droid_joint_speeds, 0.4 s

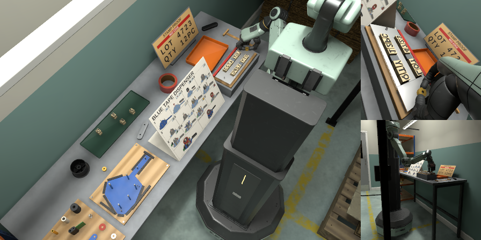R joints -28 28 83 40 -109 -81, 490 355 938, 0 0 -100, -54 84 0, 5, tips 22 39 128, 24 73 129, 8 53 81, -13 49 73. Torso joints 707. Base. Camera -706 -65 2296, 40 30 -87, 57 -82 -2

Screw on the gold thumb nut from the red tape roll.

[0.00, -0.40, 0.64, -0.30, 0.56, 1.21, 1.00, -0.002, -0.015, 0.008, -0.002, 0.014, 0.008, 0.000, 0.003, -0.011, 0.000, 0.005, -0.012, 0.000, 0.000, 0.000, 0.000]
